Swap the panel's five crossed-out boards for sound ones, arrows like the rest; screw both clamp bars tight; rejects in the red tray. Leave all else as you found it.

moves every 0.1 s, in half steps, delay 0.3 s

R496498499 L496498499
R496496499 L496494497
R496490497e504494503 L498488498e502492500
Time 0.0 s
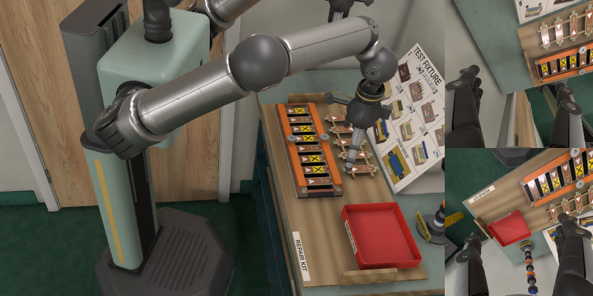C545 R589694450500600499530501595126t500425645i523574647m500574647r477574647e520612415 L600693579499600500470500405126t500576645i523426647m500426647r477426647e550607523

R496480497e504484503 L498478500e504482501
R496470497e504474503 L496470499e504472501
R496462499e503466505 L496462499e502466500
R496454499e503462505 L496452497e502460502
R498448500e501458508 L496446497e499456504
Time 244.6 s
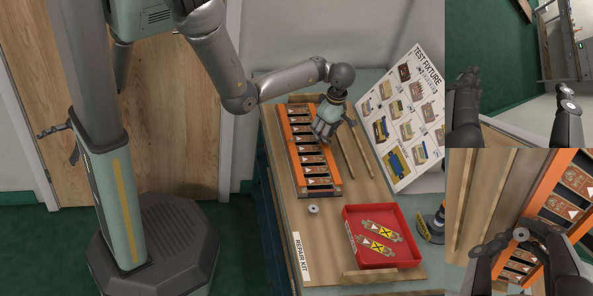C545 R593747513500600500408500460023t500483645i523509645m500523647r477508645e518686484 L361796540435547440438422507126t500576645i523426647m500426647r477426647e430692574

R498498498500566500500i500501500
hold
Rt500507498m500488497
hold
Rt500505498m500491498
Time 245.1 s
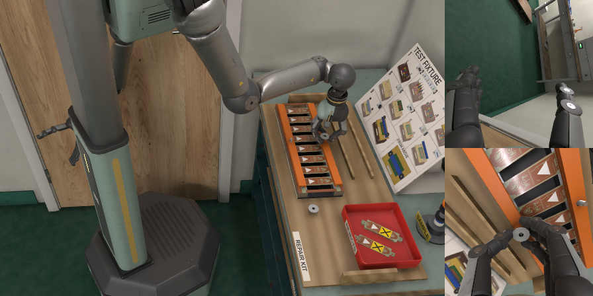C545 R593747513500600500406500534023t500482645i523510645m500523647r477510645e520686484 L361796540435547440438422507126t500576645i523426647m500426647r477426647e430692574

R496500499t500502499m500497499
R494500501500496498500t500499500m500501500
R493500503500494500500i500501500r500501500
R491498502500492500500i500502500m500501500r500502500
R494498501500484500500t500500499i500502500m500502500
R496500501500468500500t500498499i500504500m500504500r500504500
R496500501500434500500t500495500i500510501m500506500r500510501
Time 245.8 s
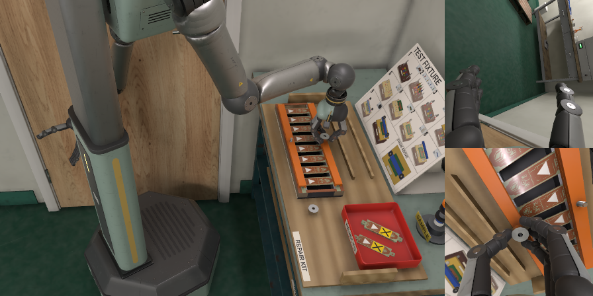C545 R592747513500600500405500530026t500480645i523510645m500524648r477510645e519686483 L361796540435547440438422507126t500576645i523426647m500426647r477426647e430692574

R496498501500400500500t500492499i500512501m500505499r500513501
R498496500500386500500t500493499i500510501m500502499
R498498498500384500500t500496499m500499499
R498498498500382502500t500499500i500503500r500503500
R498498500502384502500t500501500m500497500
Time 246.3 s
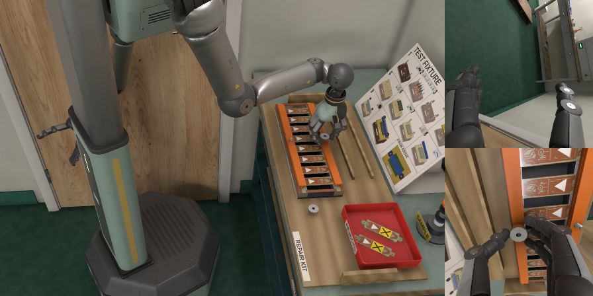C545 R592747513500600500404500471038t500474645i523521646m500529647r477521646e514688481 L361796540435547440438422507126t500576645i523426647m500426647r477426647e430692574

R500498500502386500500m500497500
R498500500502384500500
R498498500500382500500
R500498500500384500500
R498498498502384500500
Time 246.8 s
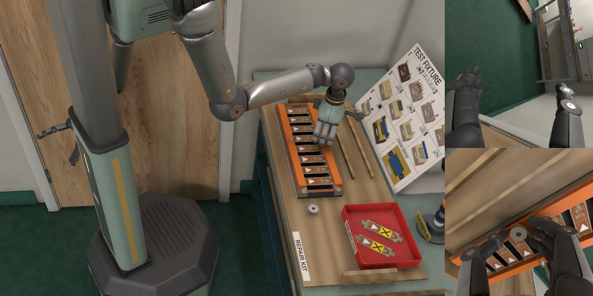C545 R592747513500600500484500401037t500472644i523525646m500527647r477525646e510689480 L361796540435547440438422507126t500576645i523426647m500426647r477426647e430692574

R498498500502384500500
R500498500500384500500
R500498500500382502500
R498498500500386502500
R498498500502384500500
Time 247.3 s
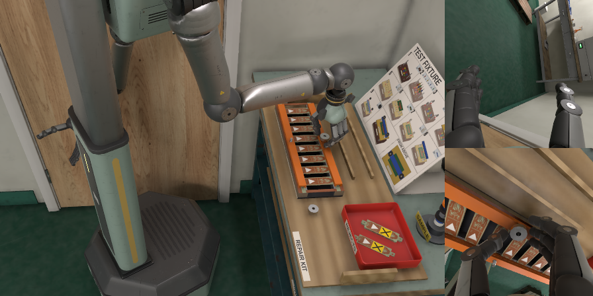C545 R592747513500600500582500443036t500472644i523525646m500526647r477525646e507690480 L361796540435547440438422507126t500576645i523426647m500426647r477426647e430692574

R498498500502382500500
R498498500500384502500
R498498500500384502500e522492513
R498498500500384502500
R498498500500384502500
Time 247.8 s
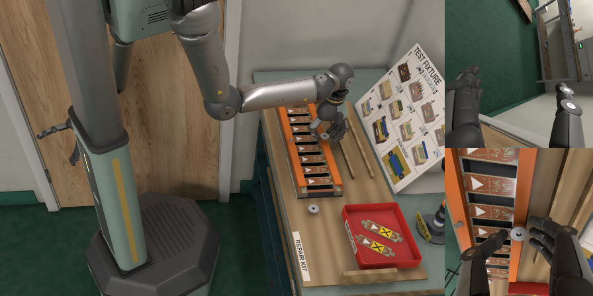C545 R592747513501600500588500548036t500472644i523525646m500526647r477525646e508690482 L361796540435547440438422507126t500576645i523426647m500426647r477426647e430692574

R498498498502382502500
R498498498502384502500
R498498500500384500500
R498498500500384500500e516496503
R498498500500384502500e507498504
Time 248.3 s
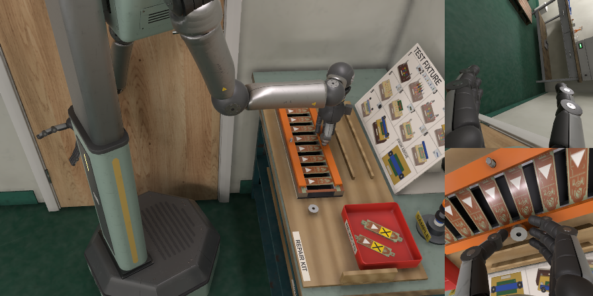C545 R592747513500600500496500600036t500472644i523525646m500526647r477525646e514687486 L361796540435547440438422507126t500576645i523426647m500426647r477426647e429692575

R498498500500384502500e502500502
R498498500500382502500e500500500
R498498500500384500500e500500500
R498498500500382500500e500500498
R498498498500384500500e500500498
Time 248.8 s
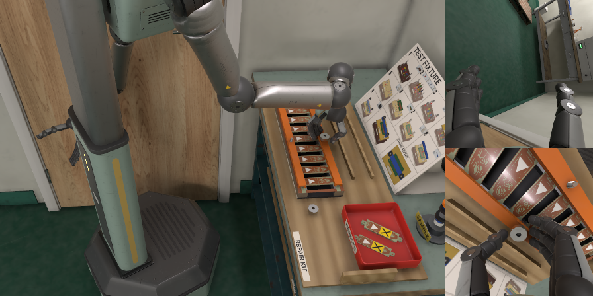C545 R592747513500600500409500541036t500472644i523525646m500526647r477525646e516687486 L361796540435547440438422507126t500576645i523426647m500426647r477426647e430692574

R498498498500390502500e504498501
R498498498500432502500
R498498500500476500500
hold
hold
